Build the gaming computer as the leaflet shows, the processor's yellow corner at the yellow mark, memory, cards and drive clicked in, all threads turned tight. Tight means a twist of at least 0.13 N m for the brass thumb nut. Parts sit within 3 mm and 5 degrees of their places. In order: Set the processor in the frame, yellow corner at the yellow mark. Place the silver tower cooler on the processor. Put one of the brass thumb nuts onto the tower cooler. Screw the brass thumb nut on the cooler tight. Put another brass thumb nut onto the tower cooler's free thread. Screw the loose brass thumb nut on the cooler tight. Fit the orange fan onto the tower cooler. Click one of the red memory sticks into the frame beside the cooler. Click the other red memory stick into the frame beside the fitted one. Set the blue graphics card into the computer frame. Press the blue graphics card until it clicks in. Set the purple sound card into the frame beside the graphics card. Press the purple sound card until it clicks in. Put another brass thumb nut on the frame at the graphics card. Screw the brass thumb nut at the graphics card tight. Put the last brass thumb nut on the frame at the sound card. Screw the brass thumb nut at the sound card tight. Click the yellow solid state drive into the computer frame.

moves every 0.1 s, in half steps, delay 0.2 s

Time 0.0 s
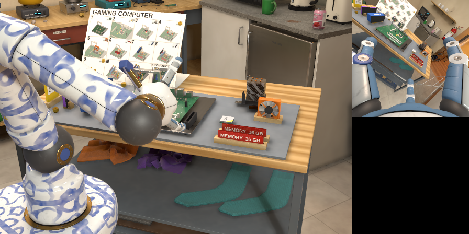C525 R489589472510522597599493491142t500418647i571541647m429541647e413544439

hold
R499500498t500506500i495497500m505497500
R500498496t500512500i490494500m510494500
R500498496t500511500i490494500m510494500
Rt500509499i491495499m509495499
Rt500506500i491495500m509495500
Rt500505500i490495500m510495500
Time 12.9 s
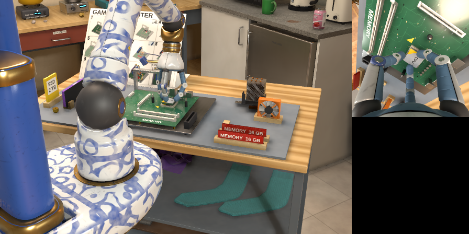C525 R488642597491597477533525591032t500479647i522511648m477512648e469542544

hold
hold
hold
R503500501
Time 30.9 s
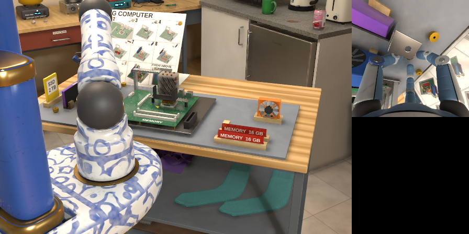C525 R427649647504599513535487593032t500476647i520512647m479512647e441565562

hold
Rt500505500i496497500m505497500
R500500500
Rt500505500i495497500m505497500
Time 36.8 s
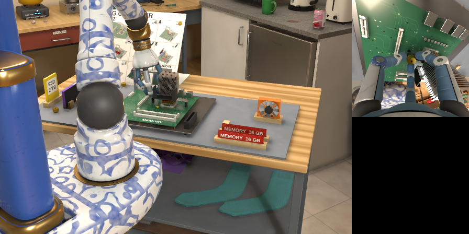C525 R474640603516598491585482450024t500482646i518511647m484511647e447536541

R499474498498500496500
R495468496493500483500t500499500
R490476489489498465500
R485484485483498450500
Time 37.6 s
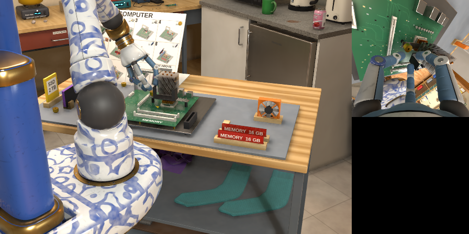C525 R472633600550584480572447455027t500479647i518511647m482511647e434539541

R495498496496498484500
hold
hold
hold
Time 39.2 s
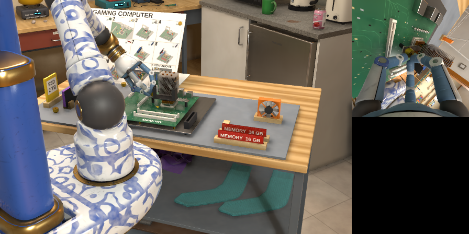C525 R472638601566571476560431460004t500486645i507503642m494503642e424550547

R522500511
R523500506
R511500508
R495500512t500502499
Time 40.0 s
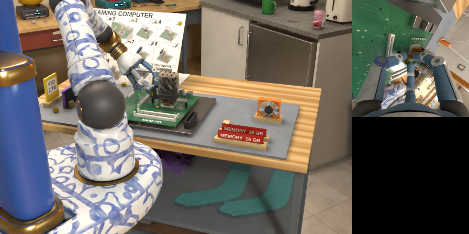C525 R473638606566571476560431460016t500484647i513508646m486509646e426553550

R517500468
R519500497
R509500513
R498500517
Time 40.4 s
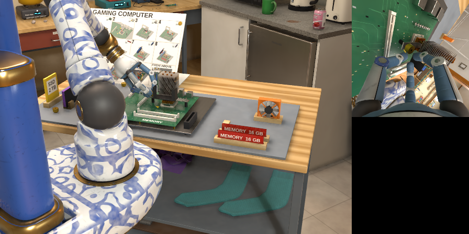C525 R473638598566571476560431460016t500484647i513508646m486508646e424548546

R497498520t500499500
R501498524
R509500522
R518500518
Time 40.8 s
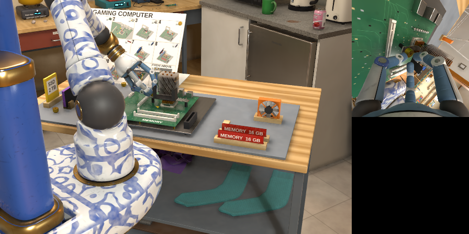C525 R472638602566572476561431460016t500483647i513508646m486508646e424551548

R522500511
R523500506
R512500510
R495500512t500503499
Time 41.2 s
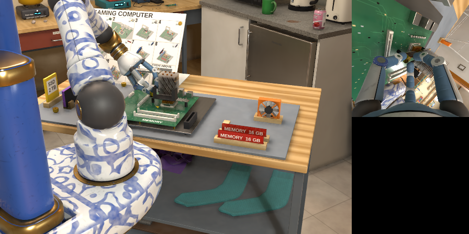C525 R475638605565572476561431460017t500482647i513508646m486508646e426552549

R475500500t500503499
R465500480t500501500
R478500457
R501500450t500499500
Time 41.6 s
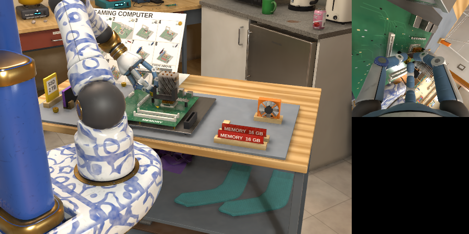C525 R473638605566571476560431460015t500485646i513508646m486508646e426553550

R517498468
R519498497
R509500513
R498500517
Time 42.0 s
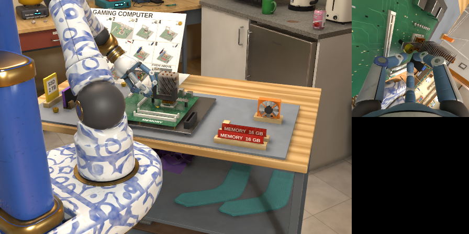C525 R473638598566571476560431460016t500484646i513508646m486508646e424548545

R495498521
R501500524
R509500522
R516500518
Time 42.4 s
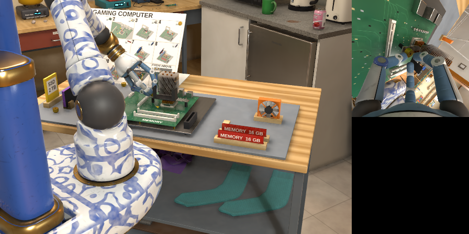C525 R472638602566572476561431460016t500484646i513508646m486508646e424551548

R522500511
R523500506t500502500
R512500510
R495500512t500503500
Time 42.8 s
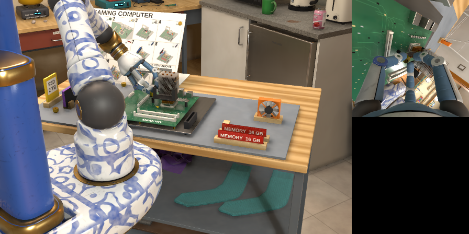C525 R475638605565572476561431460017t500482647i513508646m486508646e426552550

R475500500
R465498480
R478500457
R500500448t500499499
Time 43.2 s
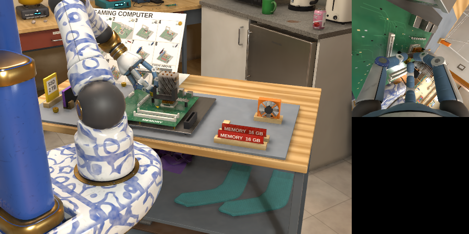C525 R472638605566571476560431460015t500485647i513508646m486508646e424552549

R517500468
R521498496t500499500
R509500513
R496500518
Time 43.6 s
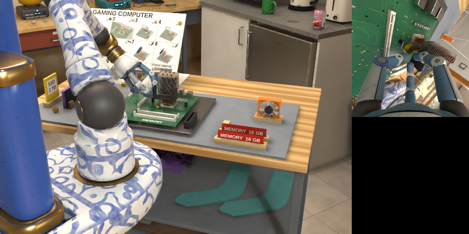C525 R473638598566571476560431460016t500484646i513508646m486508646e424548546

R495500521
R501500524
R509500522
R518500518
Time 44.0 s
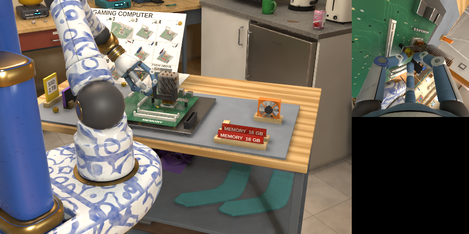C525 R472638601566571476560431460016t500484646i513508646m486508646e424550547

R522500511t500501500
R523500506
R512500510
R496500513t500503499
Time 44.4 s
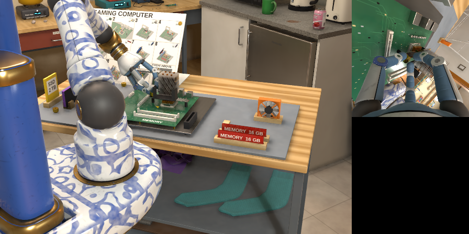C525 R475638605565572476561431460017t500482647i513508646m486508646e425552549

R475500500t500503499
R464498478t500501499
R479498457t500499500
R501500450t500499500
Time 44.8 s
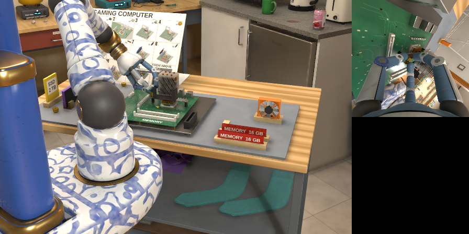C525 R473638605566571476560431460015t500485646i513508646m486508646e425553550

R516500469
R518500495
R509500513
R498500517
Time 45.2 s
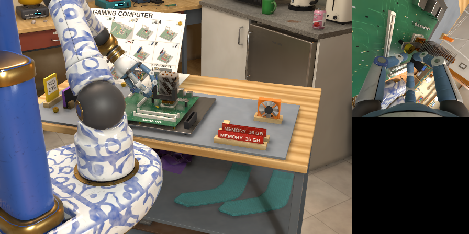C525 R473638598566571476560431460016t500484646i513508646m486508646e424548546

R495498521
R501500524
R509500522
R518500518
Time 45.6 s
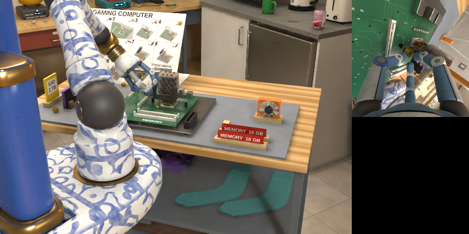C525 R472638601566571476560431460016t500484646i513508646m486508646e424550547

R522498511
R522500504t500502500
R518500500t500503500
hold
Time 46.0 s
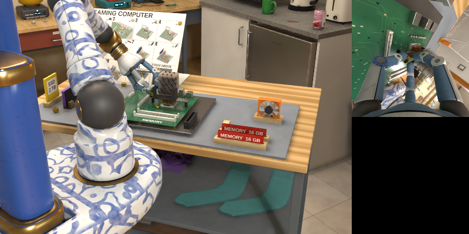C525 R475638605565572476561431460017t500482647i513508646m486508646e426552550

Rt500504499
Rt500504499
Rt500505499
R501500497
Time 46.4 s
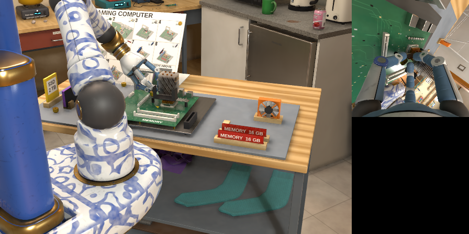C525 R476638605566572476561431460017t500482647i513508646m486508646e426552550

R497500506
R488500511t500504498
R471500497t500503498
R463500477t500499499
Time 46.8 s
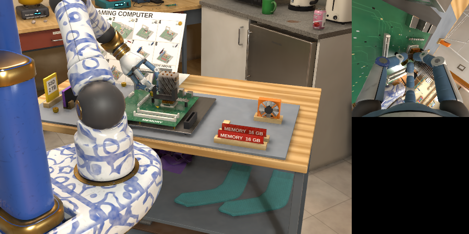C525 R476638606566572476560431460015t500486647i513508646m486508646e426553550

R481500456t500497500
R504500451t500497501
R516500471
R517500498
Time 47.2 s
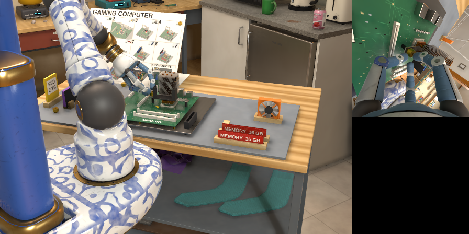C525 R471638599566571476560431460015t500485646i513508646m486508646e423549546

R507500514
R498500517
R497498520
R503500523
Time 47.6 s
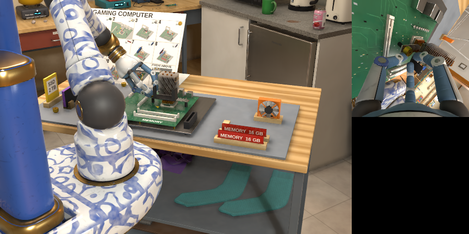C525 R473638599566571476560431460016t500484646i513508646m486508646e424549546

R509500522
R516500518
R523500510
R522500507
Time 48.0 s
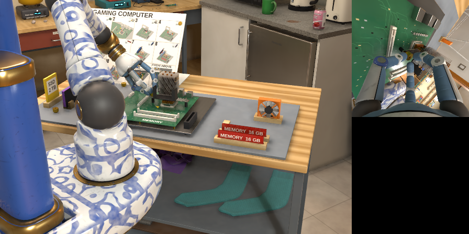C525 R473638604566572476561431460017t500483647i513508646m486508646e424552549

R510500511500500500500
R493500513t500503499
R474500498
R463498477t500501500
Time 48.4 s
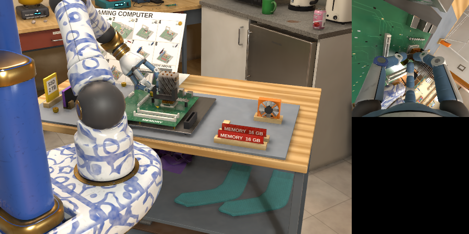C525 R476638606565572476561431460016t500483647i513508646m486508646e426553550

R479498455
R503500449t500499500
R518500470
R520498499
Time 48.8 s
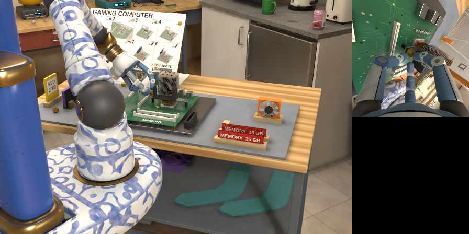C525 R471638599566572476561431460016t500484647i513508646m486508646e423549546

R507500514
R496500518
R496500522
R501500524
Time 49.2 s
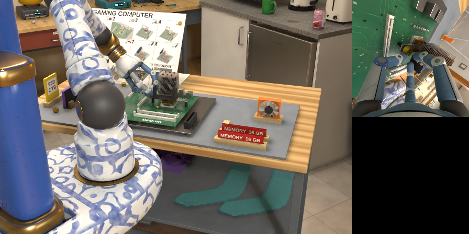C525 R473638600565572476561431460016t500484646i513508646m486508646e424550547

R511500521
R517500516
R521500509t500501500
R522500507t500502500
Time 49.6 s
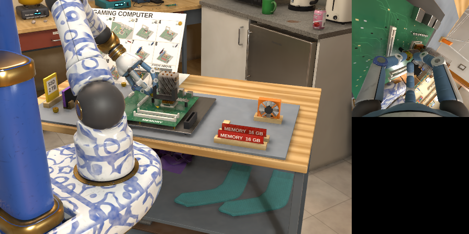C525 R474638604565572476561431460017t500482647i513508646m486508646e425552549

R510500511t500503500
R493500513
R472500499t500503499
R466500477t500501500
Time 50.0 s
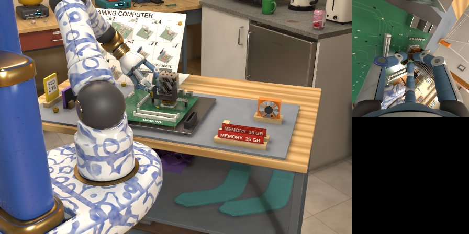C525 R475638606565572476561431460016t500484647i513508646m486508646e426554551

R481498456t500499500
R503498449
R516500471
R519500497
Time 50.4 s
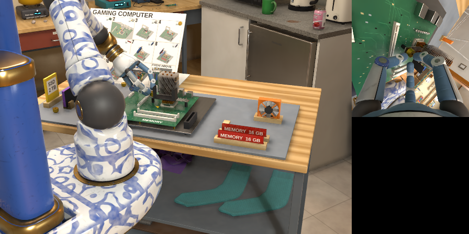C525 R471638599566572476561431460016t500484647i513508646m486508646e423549546

R507500514
R496500518
R496498522
R503500523
